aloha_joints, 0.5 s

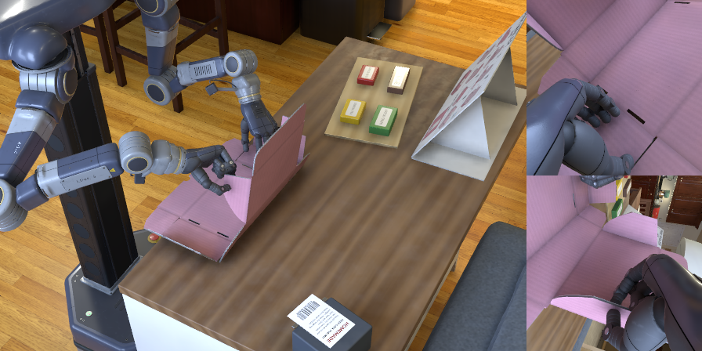R joints 74 65 -89 116 74 -40 -74, 504 -161 170, 80 2 -59, -2 100 0, 0, tips 16 36 108, 19 50 108, 7 45 61, -10 43 56, -22 41 51. L joints 4 -1 -5 117 24 -85 -19, 394 105 18, -6 -17 -98, -89 46 -2, 49, tips 14 -15 124, 21 -79 125, 5 -79 125, -12 -80 122, -28 -82 109. Torso joints 604. Base. Camera 1186 -1169 1320, -38 63 -68, 88 48 -4
[0.073, -0.019, -0.082, 2.048, 0.424, -1.476, -0.328, 0.51, 0.014, -0.015, 0.124, 0.021, -0.079, 0.125, 0.005, -0.079, 0.125, -0.012, -0.080, 0.122, -0.028, -0.082, 0.109, 1.283, 1.134, -1.549, 2.019, 1.299, -0.704, -1.284, 0.00, 0.016, 0.036, 0.108, 0.019, 0.050, 0.108, 0.007, 0.045, 0.061, -0.010, 0.043, 0.056, -0.022, 0.041, 0.051, 0.604, 0.000, 0.000, 0.000]

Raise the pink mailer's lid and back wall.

[0.076, -0.039, -0.078, 2.013, 0.424, -1.445, -0.339, 0.54, 0.017, -0.014, 0.126, 0.021, -0.079, 0.125, 0.002, -0.083, 0.128, -0.013, -0.080, 0.122, -0.028, -0.082, 0.109, 0.954, 1.252, -1.412, 1.597, 1.550, -0.833, -1.353, 0.00, 0.019, 0.051, 0.097, 0.022, 0.038, 0.098, 0.007, 0.045, 0.063, -0.010, 0.043, 0.056, -0.022, 0.041, 0.050, 0.603, 0.000, 0.000, 0.000]
